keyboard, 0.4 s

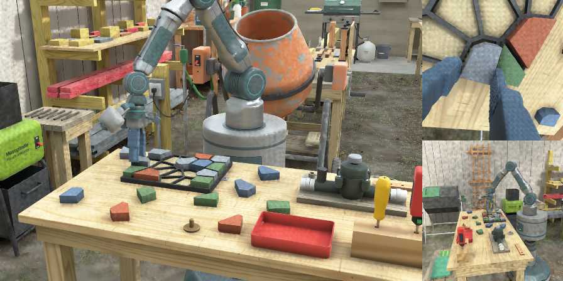R -257 568 1467, -4 98 -22, -20 -22 -95, 46. Base. Camera 625, 0 33 95, 100 1 0

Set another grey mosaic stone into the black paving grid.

> d2 f1 x9
